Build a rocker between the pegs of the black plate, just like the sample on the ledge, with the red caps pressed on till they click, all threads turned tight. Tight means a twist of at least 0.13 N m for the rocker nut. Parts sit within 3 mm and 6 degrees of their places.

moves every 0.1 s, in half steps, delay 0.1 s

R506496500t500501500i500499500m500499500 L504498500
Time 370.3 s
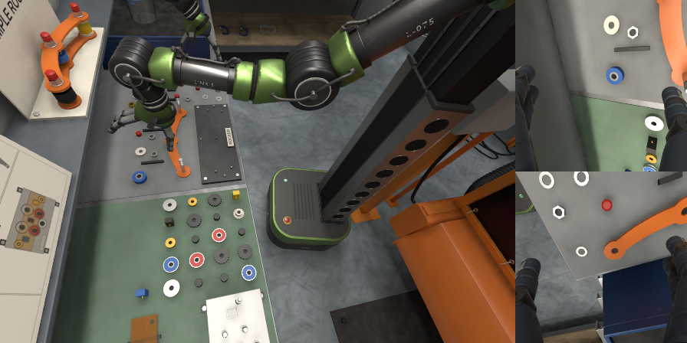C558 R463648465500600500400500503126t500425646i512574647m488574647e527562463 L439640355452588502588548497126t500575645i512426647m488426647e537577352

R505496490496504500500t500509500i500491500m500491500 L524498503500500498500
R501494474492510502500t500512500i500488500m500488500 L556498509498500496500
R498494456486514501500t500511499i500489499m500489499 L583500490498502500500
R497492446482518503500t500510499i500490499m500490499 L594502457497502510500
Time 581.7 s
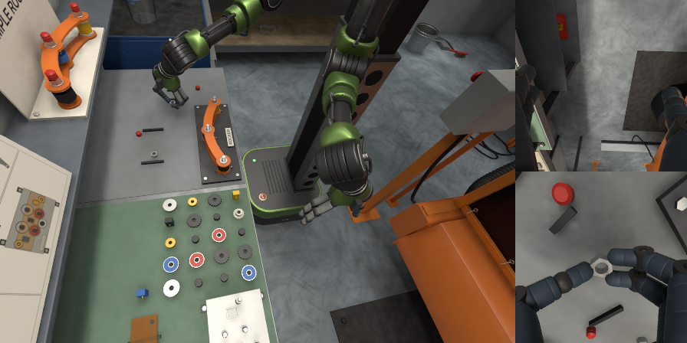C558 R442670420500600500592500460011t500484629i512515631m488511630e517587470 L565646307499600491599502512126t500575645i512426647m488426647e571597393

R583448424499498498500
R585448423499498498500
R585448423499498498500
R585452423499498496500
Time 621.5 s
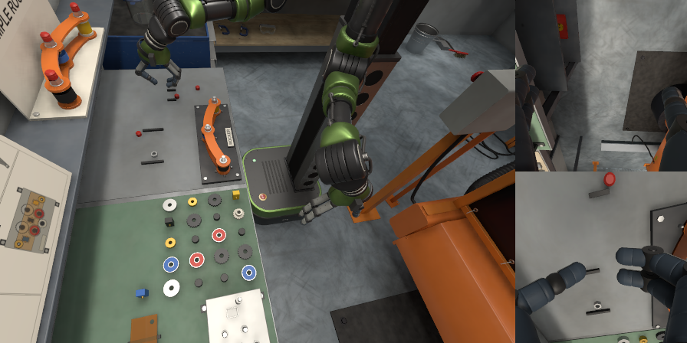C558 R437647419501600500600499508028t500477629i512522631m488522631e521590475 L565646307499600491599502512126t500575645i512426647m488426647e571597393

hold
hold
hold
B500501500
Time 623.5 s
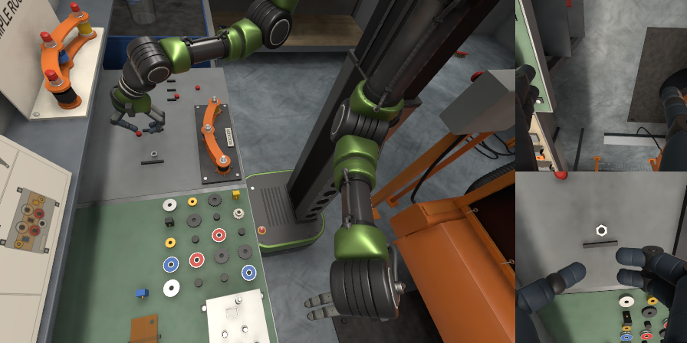C558 R434647368500600500598500519028t500477629i512522631m488522631e519591426 L564646256499600491599502513126t500575645i512426647m488426647e569597343

R501552498
R501578496
R501586498
R501580502500502500500
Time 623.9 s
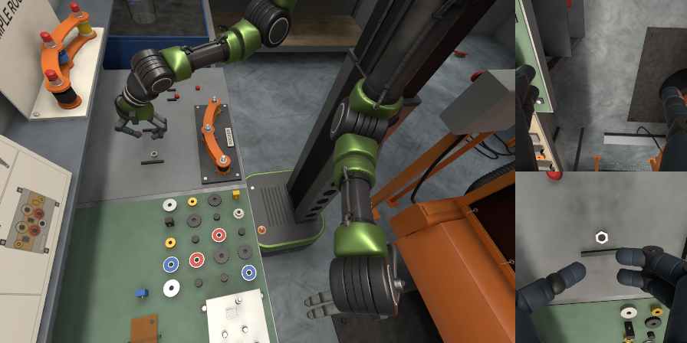C558 R434655368500600500598500519028t500477629i512522631m488522631e518591425 L564646257499600491599502513126t500575645i512426647m488426647e568597342

R502564507
R502536507
R503514505
hold
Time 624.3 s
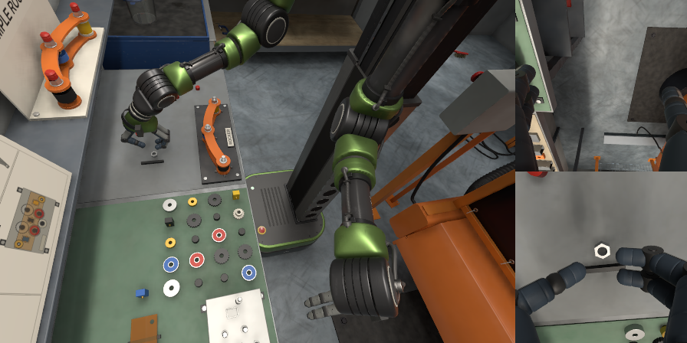C558 R433667368501600500598499518028t500477629i512522631m488522631e516590424 L564646256499600491599502513126t500575645i512426647m488426647e568597342

hold
hold
R500516500
R501534498
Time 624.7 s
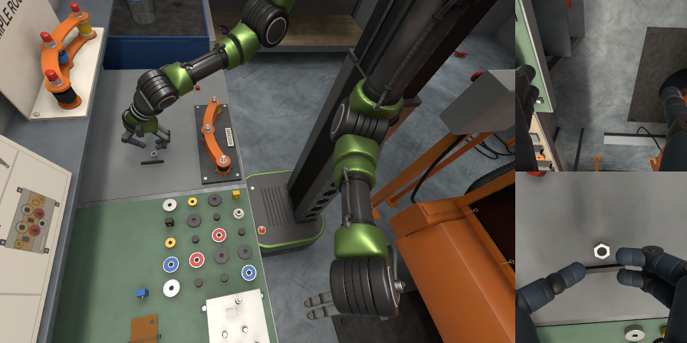C558 R434668368500600500598500518028t500477629i512522631m488522631e516590424 L564647256499600491599502513126t500575645i512426647m488426647e568597342

R501544496499500502500
R503542497
R503536497
R502530501t500504501i500495500m500496500
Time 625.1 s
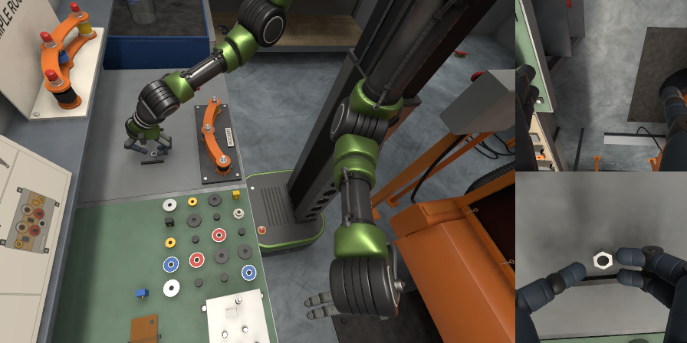C558 R434676367500600500598500518028t500477629i512522631m488522631e514588421 L564646256499600491599502513126t500575645i512426647m488426647e568597342

R503518503m500495500
R501508502t500505500i500495500m500495500
Rt500505500i500495500m500495500
Rt500505500i500495500m500495500
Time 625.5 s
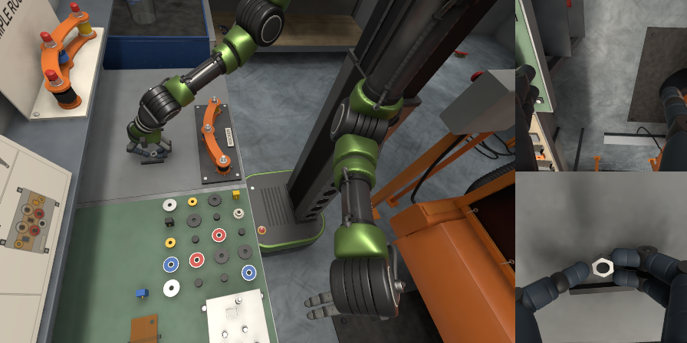C558 R433679367499600500598501518019t500481630i512517631m488517631e513587420 L564646256499600491599502513126t500575645i512426647m488426647e568597342

Rt500505500i500494500m500495500
Rt500499500i500499500m500495500
Rt500501499i500499499m500499499
R505502504t500504498i500498498m500499498
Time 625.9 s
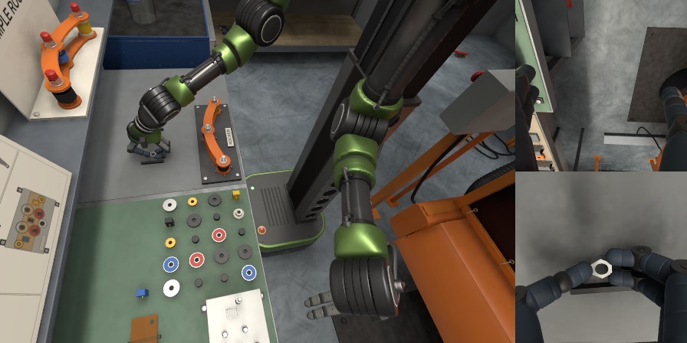C558 R433679367499600499598501518013t500483629i512513631m488513631e512587420 L564647256499600491599502513126t500575645i512426647m488426647e568597342

R503490503t500505498m500499498
R506476502m500498499
R515468500i500497499
R530468498500498500500m500497499
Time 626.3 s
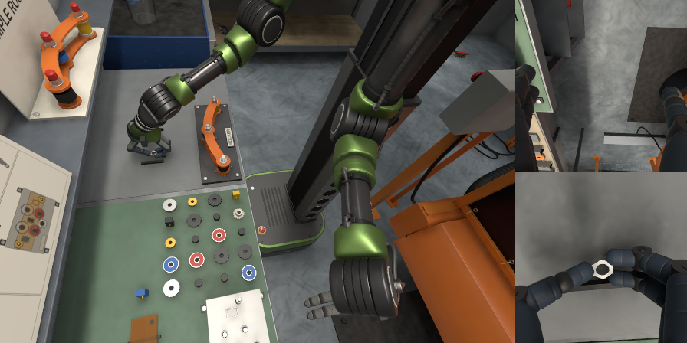C558 R434677367500600500598500518012t500485629i512513631m488514630e513588421 L564647256499600491599502513126t500575645i512426647m488426647e568597342

R554466493
R577460487501498498500
R597454483
R608450480501498498500
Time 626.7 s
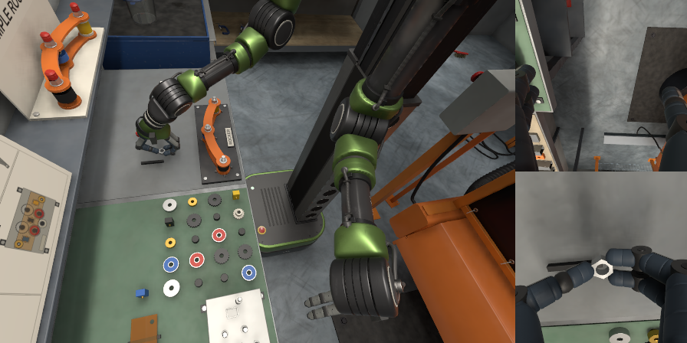C558 R444670365500600500598500519011t500485629i512513631m488514631e521591425 L564646256499600491599502513126t500575645i512426647m488426647e568597342

R613448479501498498500
R615448480501496496500
R615450480
R615452480499498496500
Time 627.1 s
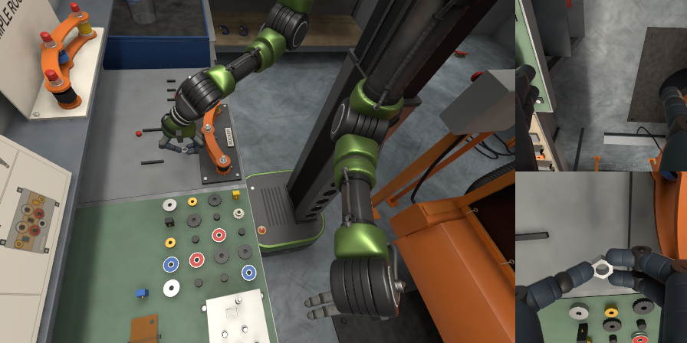C558 R464661361501600500598499521011t500485629i512513631m488514631e533595432 L564646256499600491599502513126t500575645i512426647m488426647e568597342

R617460479499498496500
R615470480
R597492483501498496500
R572512488
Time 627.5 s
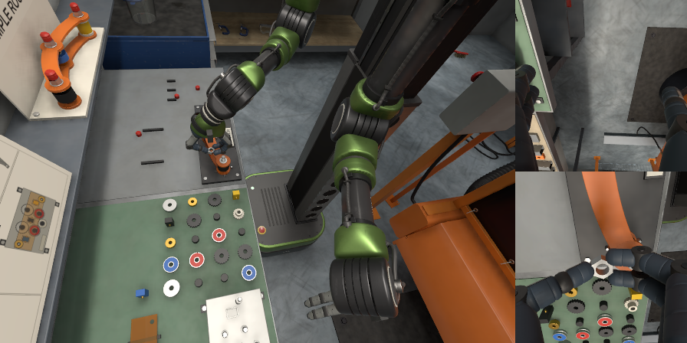C558 R483654358502600500598498522011t500485629i512513631m488514631e540597437 L564646256499600491599502513126t500575645i512426647m488426647e568597342

R542516494
R519510499
hold
R501500502
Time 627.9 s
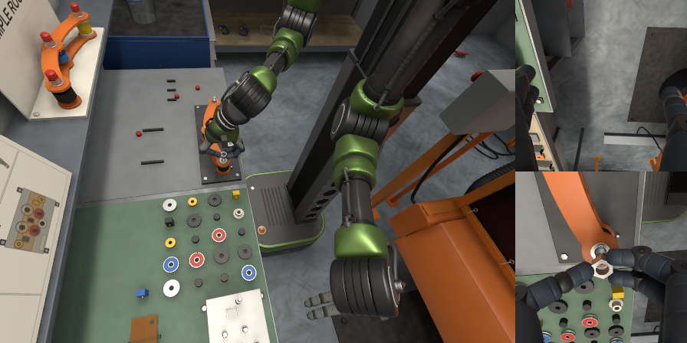C558 R492656356503600500597497522011t500485629i512513631m488514631e542597439 L564646256499600491599502513126t500575645i512426647m488426647e568597342

hold
hold
R501502502502500499500
R499504502503500497500
R499508502
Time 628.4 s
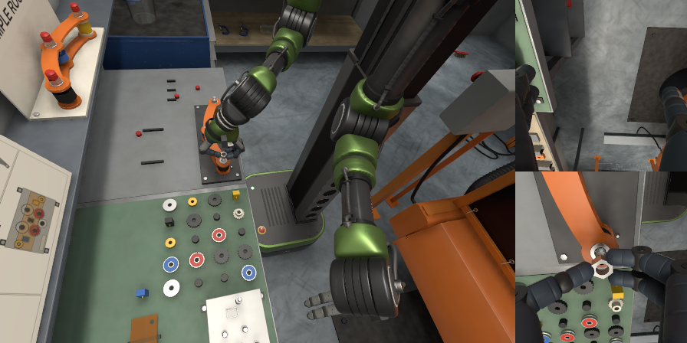C558 R492656356504600501597496522011t500485629i512513631m488514631e542597438 L564646256499600491599502513126t500575645i512426647m488426647e568597342

R499508502
R501510502
R501510502
R501512502
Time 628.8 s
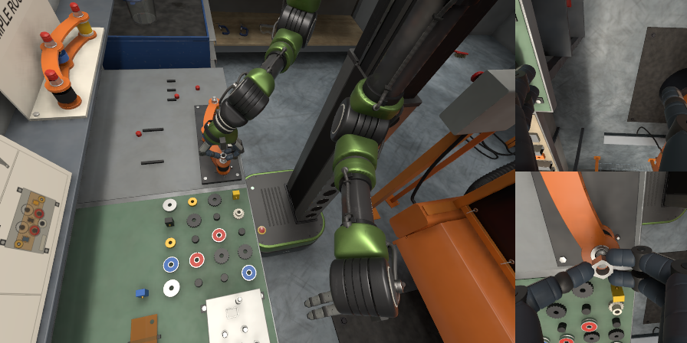C558 R492658356505600502597495522011t500485628i512513631m488514631e541597437 L564646256499600491599502513126t500575645i512426647m488426647e568597342

R501512502t500502500i500496498m500496498
R501510502
R501510502
hold
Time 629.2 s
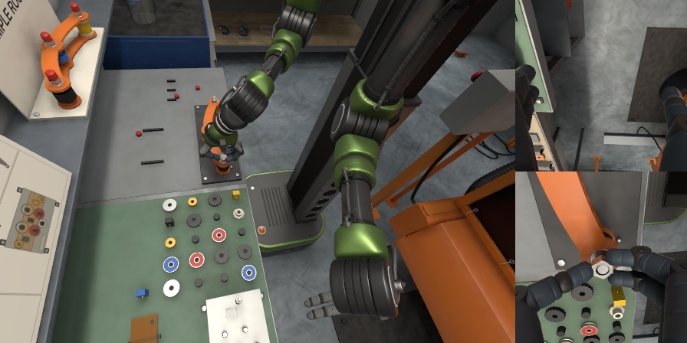C558 R492660356505600502597495522011t500485629i512512631m488513630e541597437 L564646256499600491599502513126t500575645i512426647m488426647e568597342

hold
hold
R499502502500504500500t500504498i500496497
R499502502498512499500t500506497i500495497m500495498
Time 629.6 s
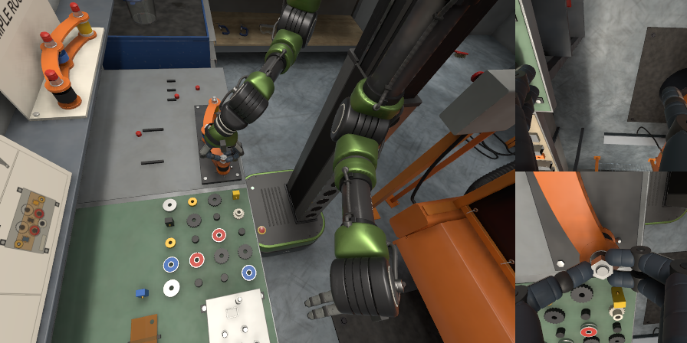C558 R492661356505600502597495522011t500485629i512512631m488513630e541597437 L564646256499600491599502513126t500575645i512426647m488426647e568597342

R501500502498544499500
R501500504498576499500t500506497
R501500502500598500500
R501500502502606501500
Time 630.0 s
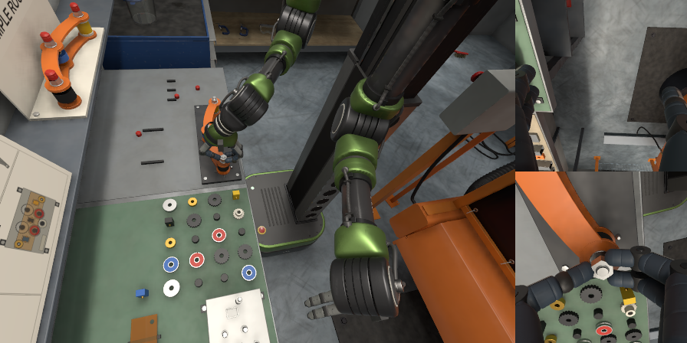C558 R492661356506600499600494499010t500485629i512512630m488513630e541596435 L564646256499600491599502513126t500575645i512426647m488426647e568597342

R501500502502608501500
R501500502502608501500
R503500503502608501500
R503500503502600501500t500505498i500496499m500496499
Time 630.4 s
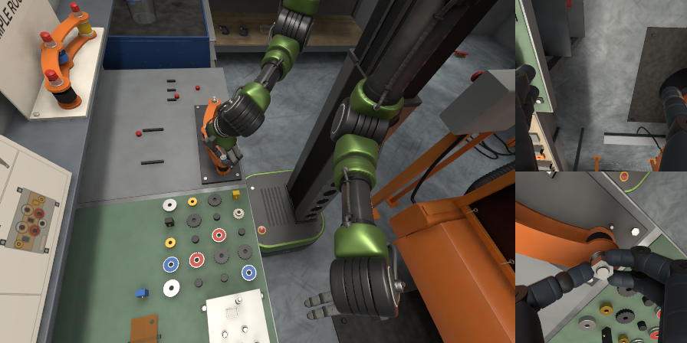C558 R492661356504600496578494437010t500485628i512512630m488513630e537595426 L564646256499600491599502513126t500575645i512426647m488426647e568597342

R501500502502564501500t500502499i500499499m500499499
R501500502501518498500t500499500i500501500m500501500
R501500502501458498500t500498500i500502500m500502500
R501500502501410498500t500497500i500503500m500504500
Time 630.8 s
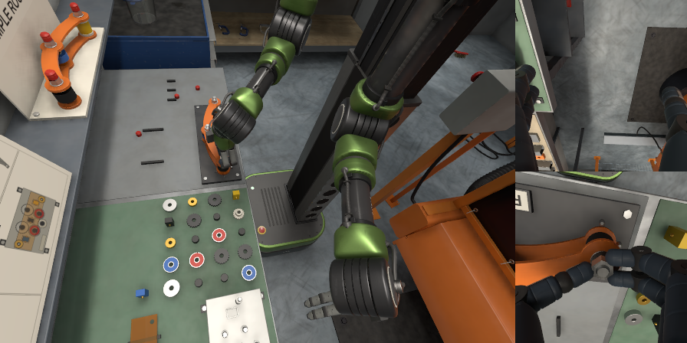C558 R492661356502600495544495410011t500485629i512513630m488513630e534593421 L564647256499600491599502513126t500575645i512426647m488426647e568597342

R501500502500382500500t500496500i500504500m500505500
R499500502500374500500
R500498500499372502500t500498500
R500498500498372501500i500503500
